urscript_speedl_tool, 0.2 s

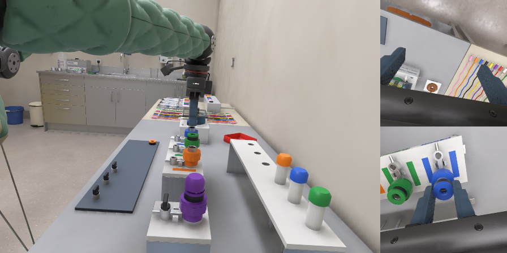R 17 154 640, 0 100 0, 0 0 100, 27. L -303 -32 1169, 0 100 0, -13 0 99, 110. Base. Camera 335, 2 26 96, 100 -7 0

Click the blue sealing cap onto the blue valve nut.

speedl(in_tool([-0.005, -0.003, 0.008, 0.00, 0.00, 0.00]), a=5) # right
rq_move(255) # right
speedl(in_tool([-0.002, -0.001, 0.001, 0.00, 0.00, 0.00]), a=5) # left
rq_move(0) # left
set_base([0.000, 0.000, 0.00])
